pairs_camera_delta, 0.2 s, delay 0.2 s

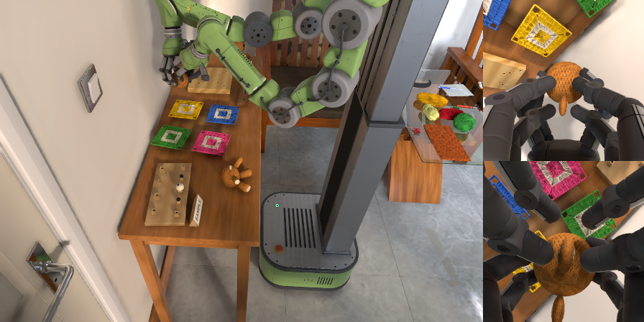R -225 -294 1243, 6 89 44, -71 35 -62, 43, tips 19 -29 145, 18 30 145, -18 32 145, -18 -29 145. L -199 -307 1195, -45 24 86, -82 27 -50, 17, tips 18 17 146, 18 -16 147, -18 -16 147, -18 16 147. Base. Camera 1643, 2 -72 -70

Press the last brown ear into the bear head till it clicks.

R: position x=+0 y=+0 z=+0 grip=-15 thumb thumb_x=-2 thumb_y=+42 thumb_z=-20 index index_x=+1 index_y=-59 index_z=-37 middle middle_x=+1 middle_y=-60 middle_z=-44 ring ring_x=+1 ring_y=+58 ring_z=-44 | L: position x=+8 y=-8 z=-13 rotation rx=-1.4 ry=-2.4 rz=+1.1 grip=+1 thumb thumb_x=+0 thumb_y=+0 thumb_z=+1 index index_x=+0 index_y=+0 index_z=+0 middle middle_x=+0 middle_y=+0 middle_z=+0 ring ring_x=+0 ring_y=+0 ring_z=+0 | base forward=+0 left=+0 turn_left=+0.0
